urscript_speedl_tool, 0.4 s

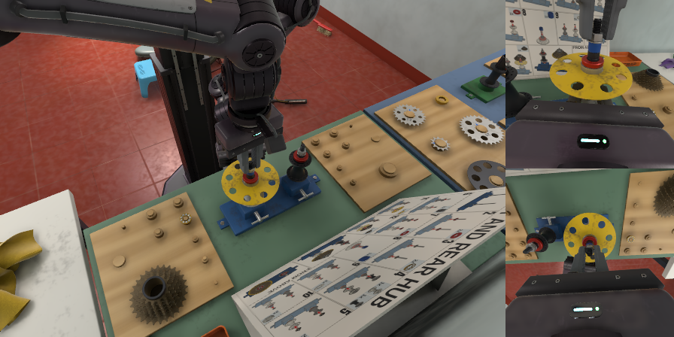R -4 465 366, 0 100 0, -85 0 -52, 16. L -3 554 368, 24 21 -95, -97 0 -25, 24. Base. Camera 653, 0 80 61, 100 0 0

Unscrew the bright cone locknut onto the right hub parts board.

speedl(in_tool([0.001, -0.001, -0.003, -0.01, 0.01, -1.02]), a=5) # right
rq_move(255) # right
speedl(in_tool([0.000, 0.000, 0.000, 0.00, 0.00, 0.00]), a=5) # left
rq_move(255) # left
set_base([0.000, 0.000, 0.000])
